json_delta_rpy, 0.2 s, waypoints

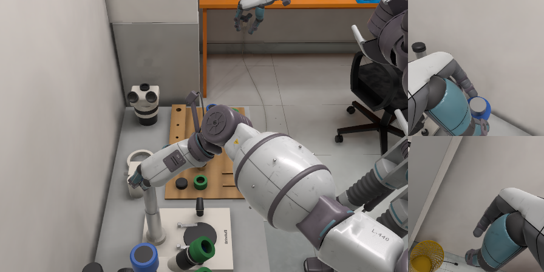R 441 -600 1053, 18 -3 -98, 97 -17 18, 15, tips 22 33 154, 23 83 155, 9 55 93. L 749 251 1154, 39 -40 -83, -71 -70 0, 29, tips 22 -23 153, 22 -89 155, 8 -55 79. Base. Camera 618 868 1893, 0 -71 -70, -100 1 0

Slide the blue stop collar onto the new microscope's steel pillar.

{"right": {"position": {"x": -0.1, "y": 0.8, "z": -0.4}, "thumb": {"thumb_x": -0.1, "thumb_y": 0.1, "thumb_z": 0.0}, "index": {"index_x": -0.2, "index_y": 0.5, "index_z": -0.2}, "middle": {"middle_x": -0.1, "middle_y": 0.1, "middle_z": 0.2}}, "left": {"position": {"x": -0.1, "y": 0.1, "z": -82.5}, "rotation": {"roll": 0.1, "pitch": -0.1, "yaw": 0.0}, "grip": 0.12, "thumb": {"thumb_x": 3.0, "thumb_y": -18.0, "thumb_z": -3.0}, "index": {"index_x": 2.1, "index_y": 16.4, "index_z": -3.1}, "middle": {"middle_x": 0.0, "middle_y": -0.1, "middle_z": 0.0}}, "base": {"forward": 0.2, "left": 0.1, "turn_left": 0.0}}
